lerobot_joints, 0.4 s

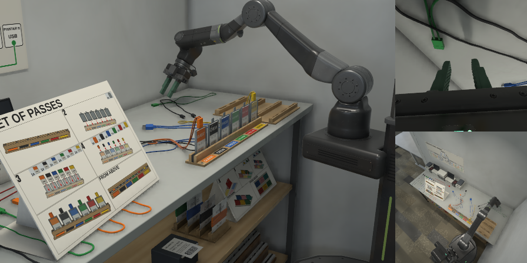R joints -14 65 37 36 67 85, 778 250 964, 9 58 -81, -98 -8 -17, 34. Torso joints 493. Base. Camera -723 1481 1413, 69 -65 -31, -69 -73 0
{"j1.pos": -14.1, "j2.pos": 64.7, "j3.pos": 36.6, "j4.pos": 35.9, "j5.pos": 67.4, "j6.pos": 85.1, "grip.pos": 31, "t1.pos": 493.4, "forward.pos": 0.0, "left.pos": 0.0, "turn_left.pos": 0.0}

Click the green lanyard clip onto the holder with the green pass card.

{"j1.pos": -12.7, "j2.pos": 77.9, "j3.pos": 11.3, "j4.pos": 38.6, "j5.pos": 80.3, "j6.pos": 102.7, "grip.pos": 31, "t1.pos": 493.4, "forward.pos": 0.0, "left.pos": 0.0, "turn_left.pos": 0.0}
